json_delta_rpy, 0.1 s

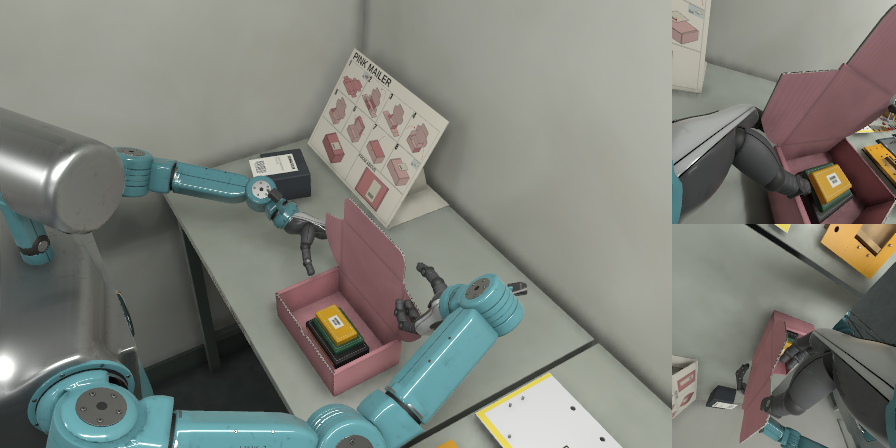R 604 -128 236, 17 97 -17, -41 -9 -91, 60, tips 15 9 124, 21 84 125, 4 84 125. L 573 116 87, -19 -89 -41, -97 12 19, 74, tips 15 -2 125, 21 -91 126, 4 -91 125. Base. Camera 124 -707 1037, 37 65 -66, 87 -49 0

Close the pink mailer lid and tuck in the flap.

{"right": {"position": {"x": 0.0, "y": 3.0, "z": 0.5}, "grip": 0.63}, "left": {"position": {"x": -0.4, "y": 0.2, "z": -1.5}}}
